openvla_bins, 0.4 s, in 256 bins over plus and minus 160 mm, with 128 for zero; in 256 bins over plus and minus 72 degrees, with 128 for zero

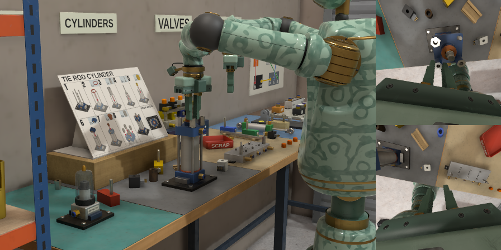R 150 -127 1789, 0 98 19, 13 -19 97, 25. L 15 -29 1570, -1 98 20, 79 -11 61, 17. Base. Camera 506, 0 -98 -20

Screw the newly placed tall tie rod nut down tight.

128 128 128 128 128 128 58 128 128 128 127 204 143 16 128 128 128
